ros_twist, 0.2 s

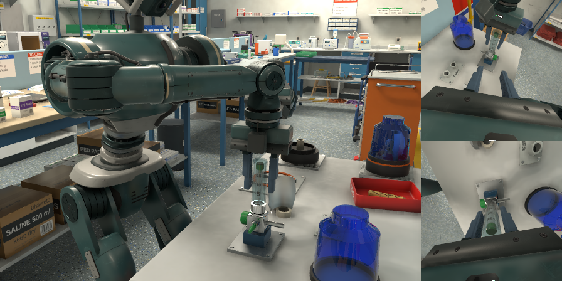R 482 -99 132, 0 0 -100, 95 30 0, 37. L 403 47 199, 38 -72 -58, -88 -47 0, 38. Base. Camera 875 -748 433, -60 75 -27, 78 62 0

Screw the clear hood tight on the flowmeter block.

right_twist: {linear: {x: 0.002, y: 0.000, z: 0.000}, angular: {x: 0.04, y: 0.03, z: 2.11}}
right_gripper: {position: 0.037}
left_twist: {linear: {x: 0.000, y: 0.000, z: 0.000}, angular: {x: 0.00, y: 0.00, z: 0.00}}
left_gripper: {position: 0.038}
cmd_vel: {linear: {x: 0.000, y: 0.000}, angular: {z: 0.00}}
